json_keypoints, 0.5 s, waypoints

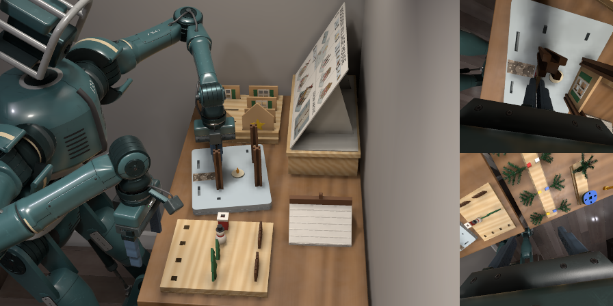R 424 -322 328, 0 0 -100, 0 -100 0, 84. L 351 258 93, 0 1 -100, 93 36 0, 5. Base. Camera 902 -1099 1202, -28 75 -60, 95 31 -6
{"right": {"points": [423.6, -322.4, 448.5, 423.6, -270.3, 328.5, 423.5, -374.3, 328.5]}, "left": {"points": [351.7, 256.9, 212.7, 363.0, 262.3, 92.8, 339.8, 253.4, 92.7]}, "base": [0.0, 0.0, 0.000]}

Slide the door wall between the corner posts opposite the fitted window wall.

{"right": {"points": [423.2, -322.4, 448.5, 423.3, -270.4, 328.5, 423.2, -374.4, 328.5]}, "left": {"points": [351.5, 257.5, 205.1, 371.0, 265.4, 85.0, 330.2, 249.6, 85.3]}, "base": [-0.1, 0.0, 0.000]}
